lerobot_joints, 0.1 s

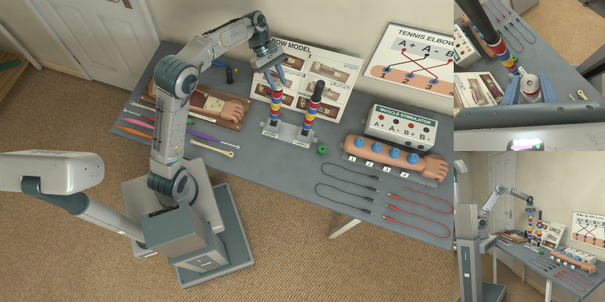R joints 42 27 -15 85 -34 84 -64, 245 -473 342, -65 -19 -74, -28 96 -1, 32. Torso joints 506. Base. Camera -359 -167 1324, 39 -5 -92, -30 -95 -8
{"j1.pos": 41.9, "j2.pos": 26.9, "j3.pos": -15.1, "j4.pos": 85.3, "j5.pos": -33.7, "j6.pos": 84.2, "j7.pos": -64.0, "grip.pos": 29, "t1.pos": 505.9, "forward.pos": 0.0, "left.pos": 0.0, "turn_left.pos": 0.0}

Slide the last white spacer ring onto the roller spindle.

{"j1.pos": 42.9, "j2.pos": 26.6, "j3.pos": -14.7, "j4.pos": 86.2, "j5.pos": -32.1, "j6.pos": 82.3, "j7.pos": -64.3, "grip.pos": 20, "t1.pos": 505.9, "forward.pos": -0.3, "left.pos": 0.0, "turn_left.pos": 0.0}
